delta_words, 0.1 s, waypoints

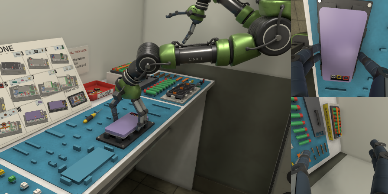R 164 123 1323, -67 64 37, -56 -76 31, 126, tips 0 -75 146, 12 74 147, -12 74 147. L -38 387 788, 3 100 -3, -87 4 48, 77, tips 0 47 145, 12 -47 147, -12 -46 146. Base. Camera 425, 2 35 94, 100 -6 0

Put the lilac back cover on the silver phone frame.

R right 0 tipaway 0t500499500i500500500m500500500 L right 1 up 1 open 4t500501500i500498500m500498500 B500500500
